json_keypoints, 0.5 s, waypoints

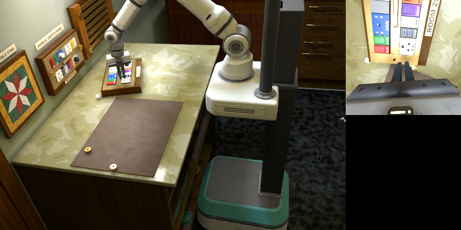R 624 26 102, 0 -1 -100, -88 -48 0, 7. Base. Camera -88 1347 940, 27 -75 -60, -96 -26 -9
{"arm": {"points": [624.2, 26.9, 222.0, 636.3, 32.8, 102.0, 612.2, 19.7, 102.0]}, "base": [0.0, 0.0, 0.000]}

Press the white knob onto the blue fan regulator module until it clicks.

{"arm": {"points": [728.0, 87.3, 204.2, 735.5, 113.6, 84.0, 720.6, 59.6, 84.4]}, "base": [0.1, 0.0, 0.000]}
